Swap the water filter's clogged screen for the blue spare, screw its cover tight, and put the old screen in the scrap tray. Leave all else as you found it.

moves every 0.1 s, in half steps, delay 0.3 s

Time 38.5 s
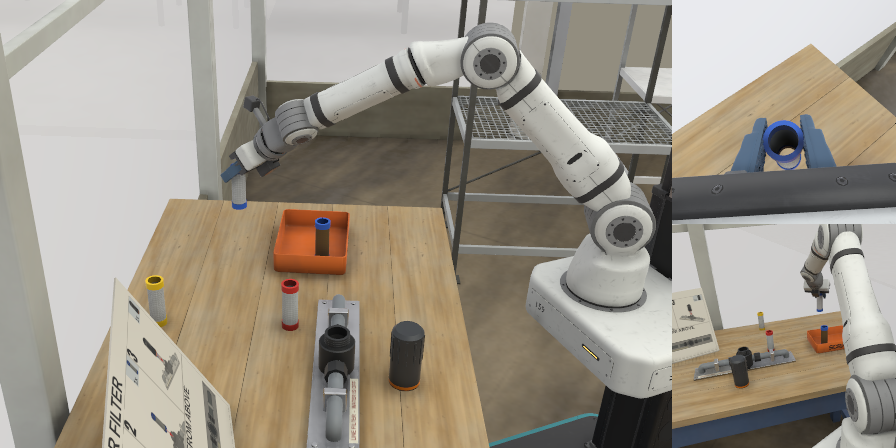C529 R455678615439568541555500583031e574599583

R573490391500488500500
R570492388500486498500
R566492385498484498500
R563494381498484500500
R559496378500482500500
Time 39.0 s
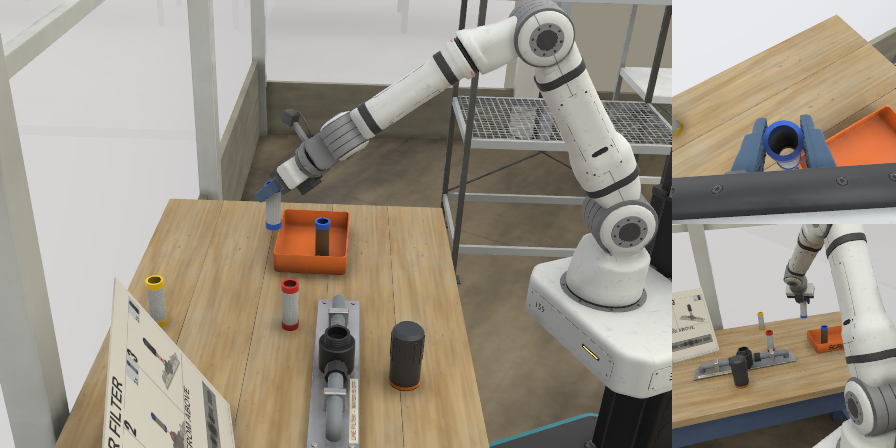C529 R474674587435568534546500589031e591587573

R553498377500480498500
R549498376500480498500
R546498374498478500500
R542500369498478500500
R540500371500478500500
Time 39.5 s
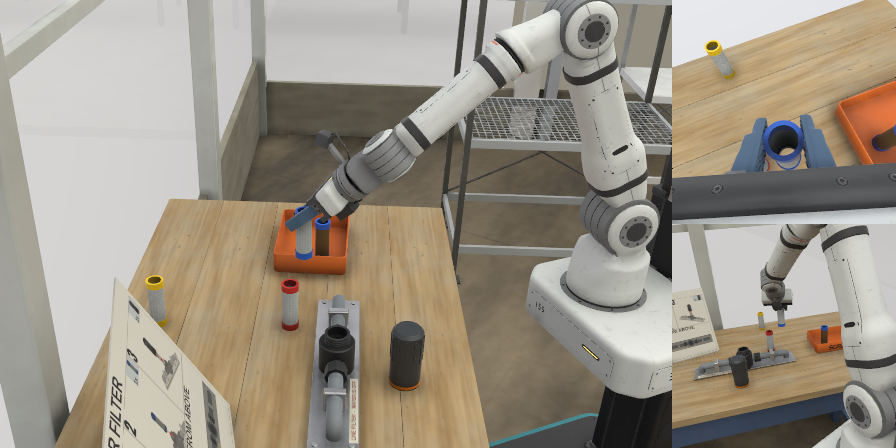C529 R488673556430568523531500595031e603582565

R538504372500478500500
R535518388500480500500
R527532411498484500500
R515546448498490500500
R506548479
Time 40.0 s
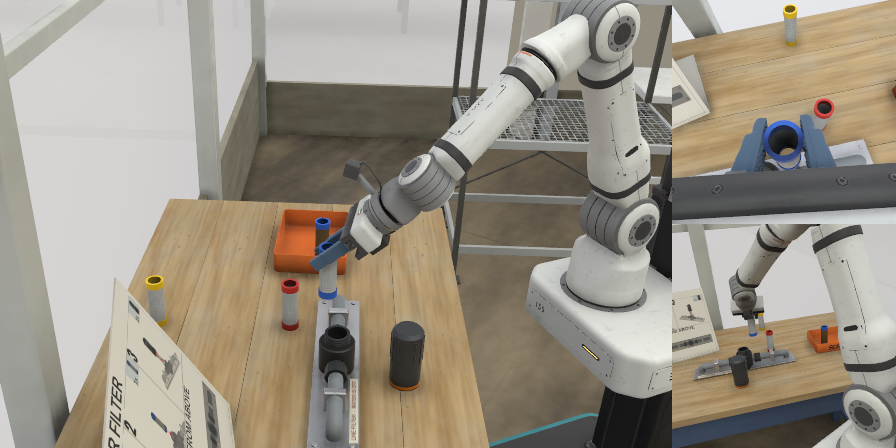C529 R499674524427568510513499599031e607582557

R503532496
R502512500
hold
hold
hold
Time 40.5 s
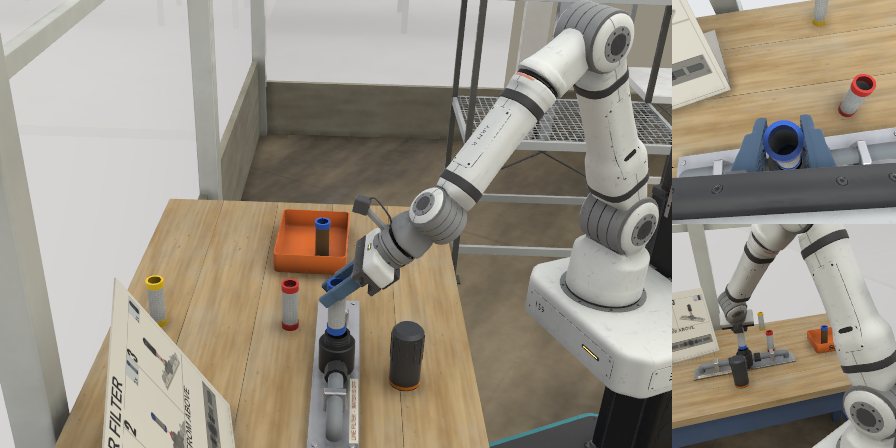C529 R501683517427568506508500600031e604584553

hold
hold
R498498502
hold
R500498500
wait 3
R502504500
R504508501500498498500
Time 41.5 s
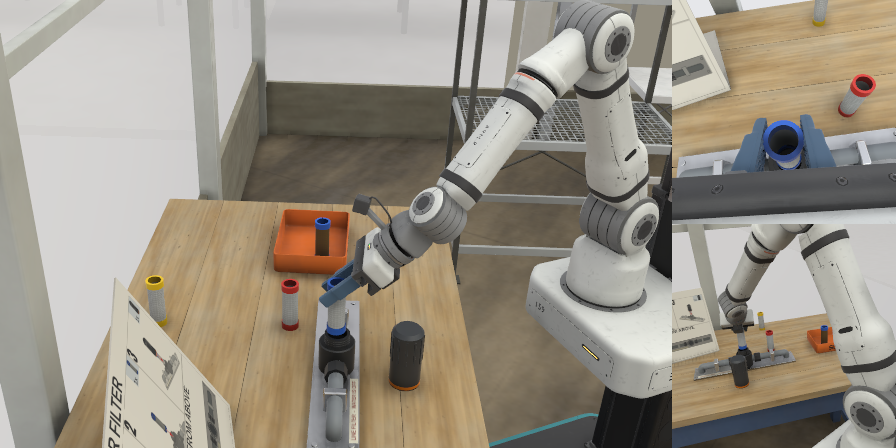C529 R501683517427568506508500600031e604584553

R504510499
R502510500500500500500
R500512500
R500512500
R500512500
R500512500
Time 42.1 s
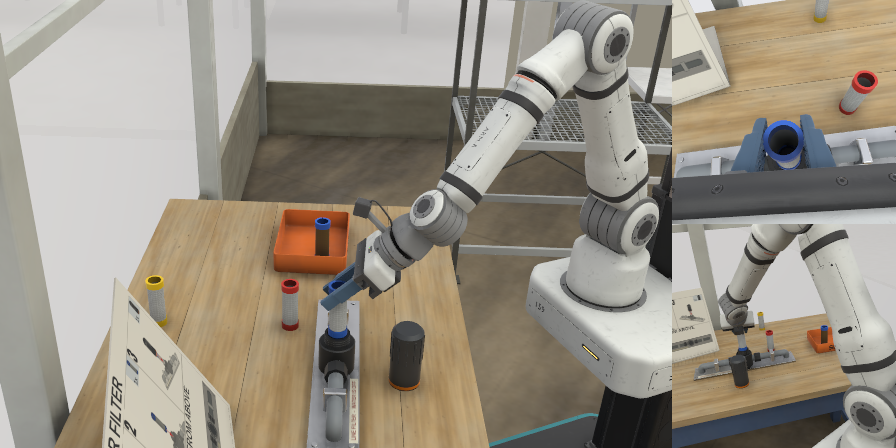C529 R501685517427568506508500600031e603584552

R500512500
R502510500
R502506500
hold
hold
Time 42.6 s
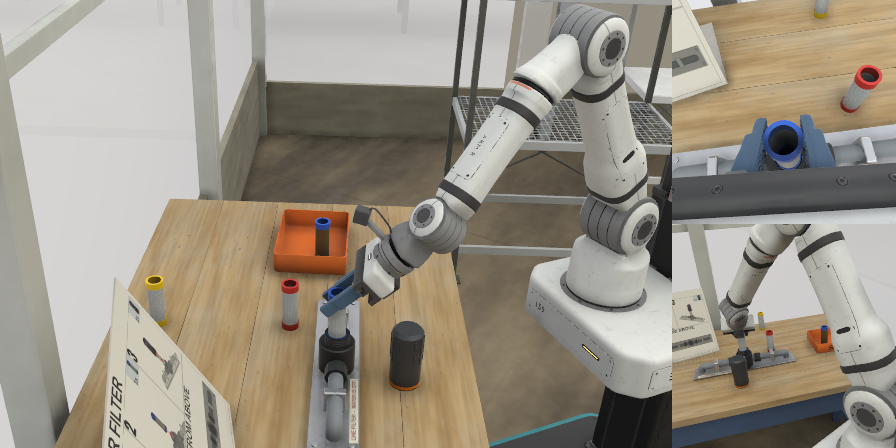C529 R501688517427568506508500600031e601585551

R500502500500500500527
hold
hold
R500502500500500498500
hold
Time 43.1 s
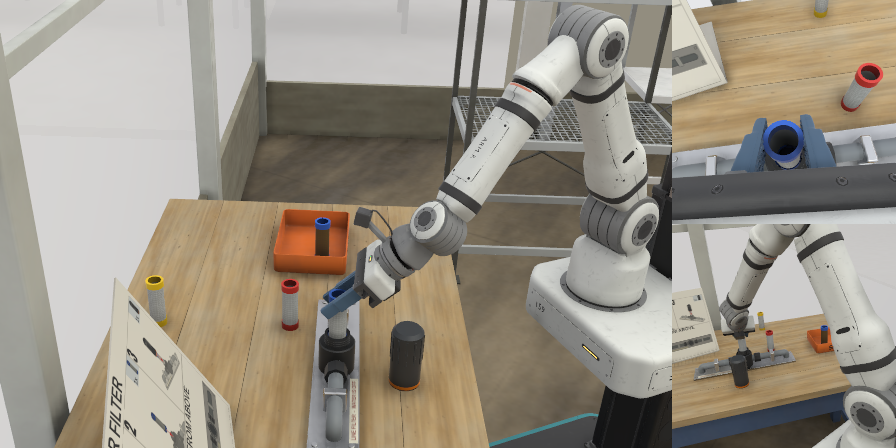C529 R501688517427568506508500600031e601585551

hold
hold
hold
R506490501500500500518
R527468498
R547450496501498496500
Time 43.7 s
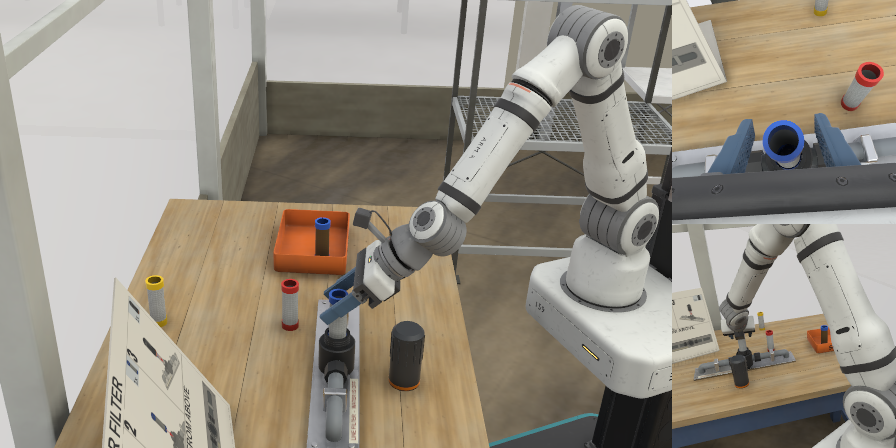C529 R501689517427568506508500600058e601585551

R560454492501492484500
R559474490499488471500
R551492488500486464500
R547504488501484460500
R549512486502480454500
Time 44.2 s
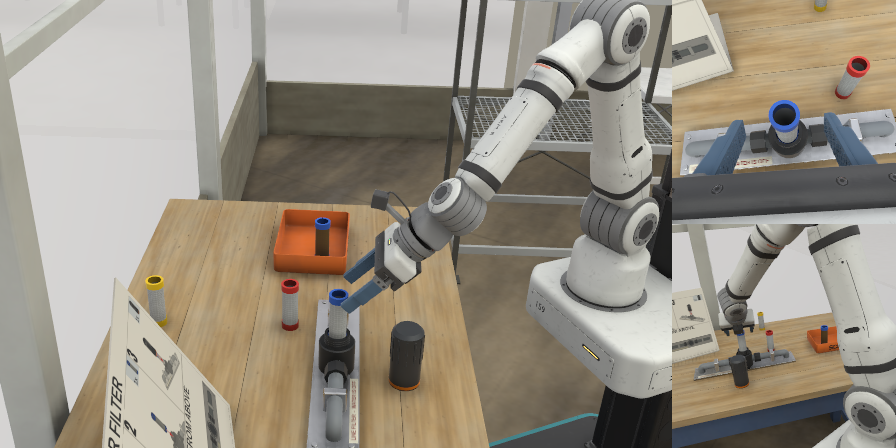C529 R513680516434575502503500600076e612580557

R558514483505478444500
R576518480510472429500
R581524479511468425500
R559540486507476446500
R529546495505488472500
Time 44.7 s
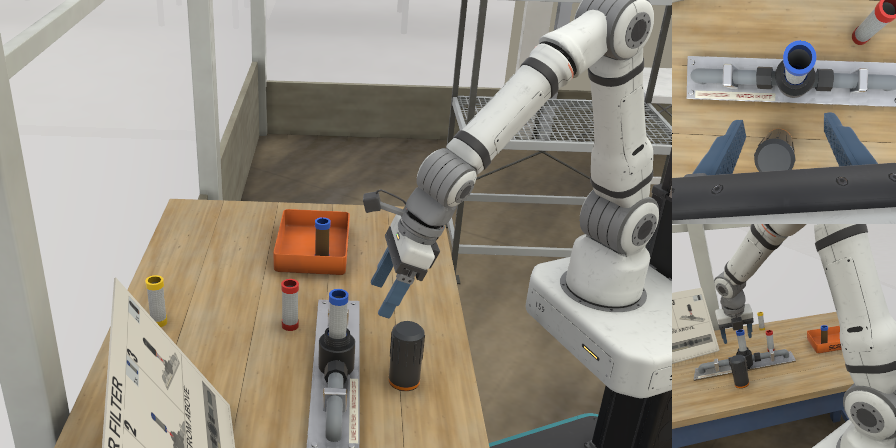C529 R528682512475597498484498599076e610581557

R512532500
hold
hold
hold
R498532500
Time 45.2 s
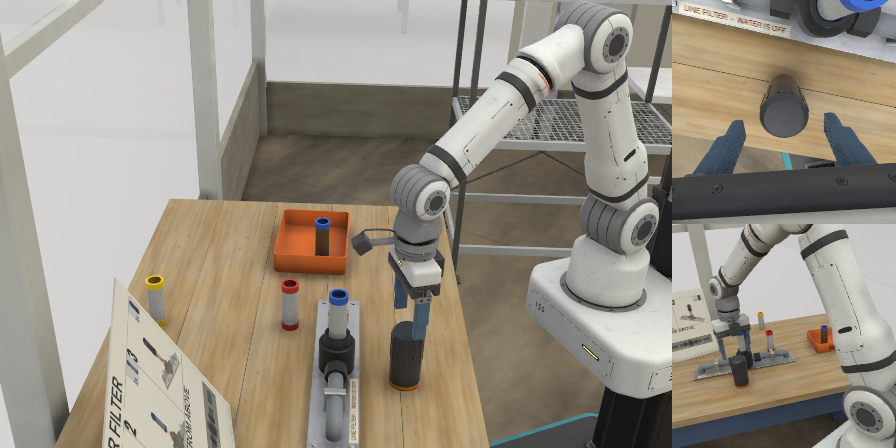C529 R536690510500600500473500596076e603584553

R500562500500500500490
R500574500
R500560500500500500460
R502534500500500500460
R500512500500500500460
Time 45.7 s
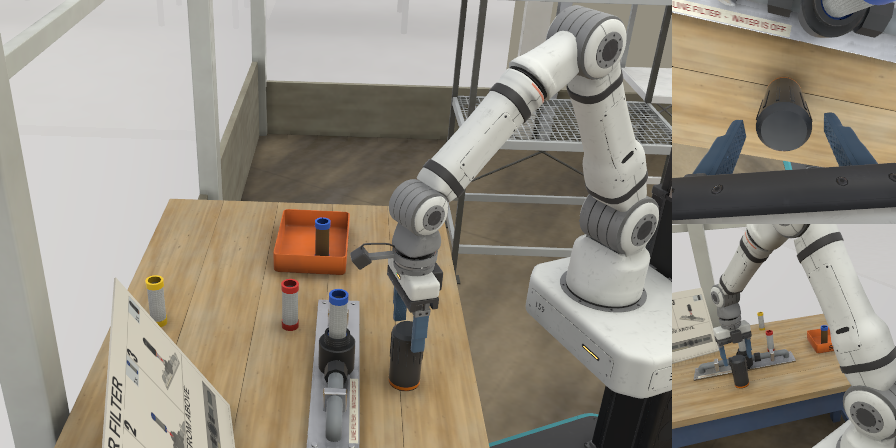C529 R536700510500600500473500596075e599587550

R500500500500500500460
R500498500500500500490
R500498500500500500490
R500498500500500500490
hold
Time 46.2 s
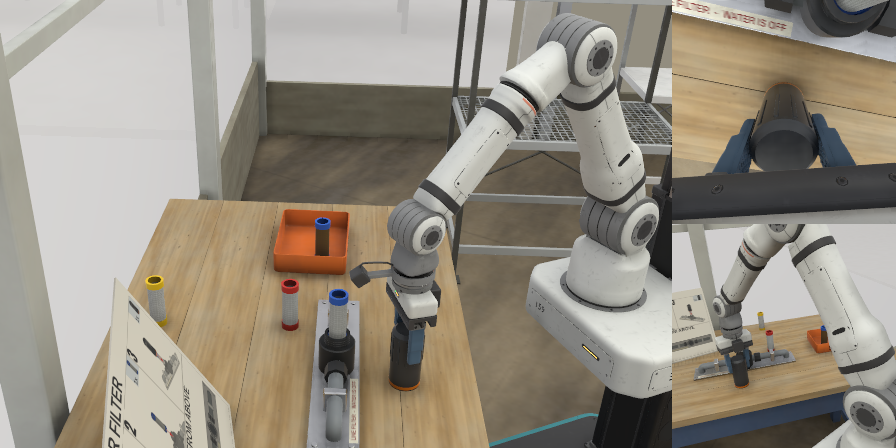C529 R536704509500600500473500596052e597588549

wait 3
R500470500
R500436500
R502400500
R500382500
R498372500
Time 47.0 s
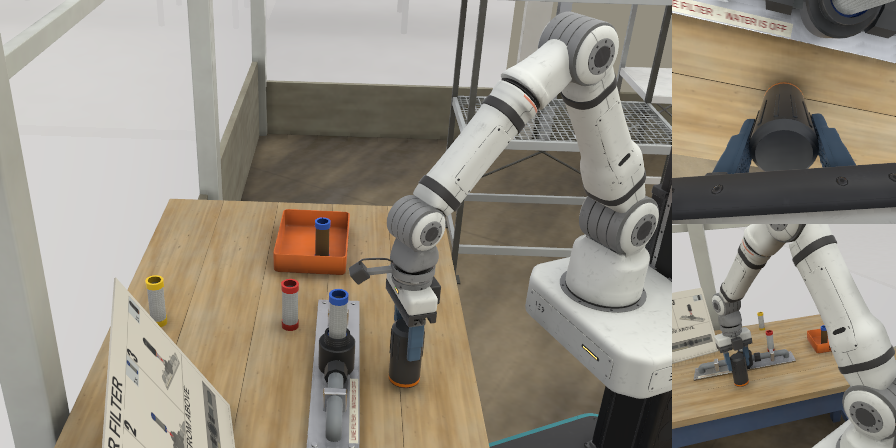C529 R535698509500600500473500596052e599586550

R494374501
R473382506500502500500
R447396511500506500500
R414432520500510500500
R390468524500512500500
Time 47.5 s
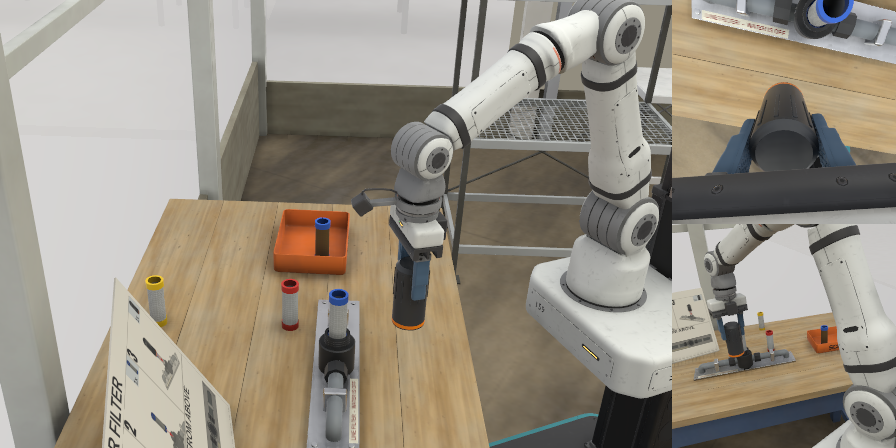C529 R534667510500600500473500596052e609581557

R390502524500512500500
R407526521500510500500
R447552513
R479574507
R498582502
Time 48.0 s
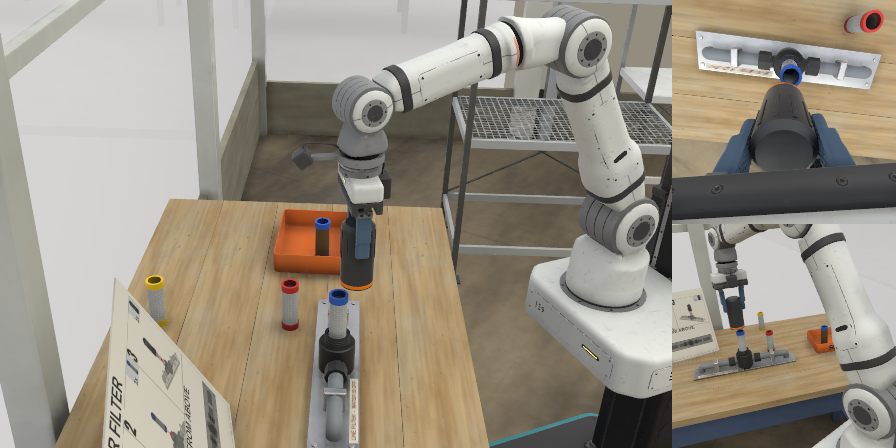C529 R510660516501600500482501598052e593588554

R502580500
R502572500
R502558500
R502532500
hold
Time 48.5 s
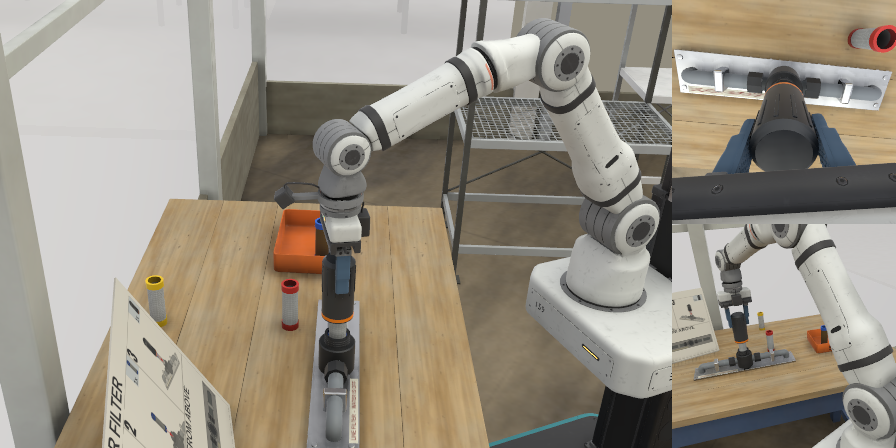C529 R507679516500600500483500599052e587592553

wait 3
R500500500
R500504500
R500506500
R500508500
R500508500
